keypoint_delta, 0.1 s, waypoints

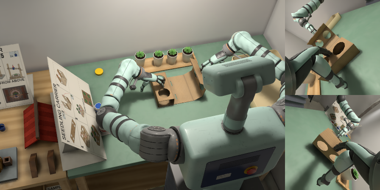R 359 1251 1062, -6 100 -1, -97 -6 -22, 81, tips 13 -17 100, 18 95 100, 4 94 102. L 65 1308 994, 11 99 3, -97 11 -22, 81, tips 13 14 102, 18 -92 103, 4 -93 103. Base. Camera 1363, 1 81 59, 100 -1 0

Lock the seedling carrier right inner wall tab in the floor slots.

R480526497435514485445462487t500500500i500499501m499503500 L503505500495498499495502500t500500500m500502502 B500500500
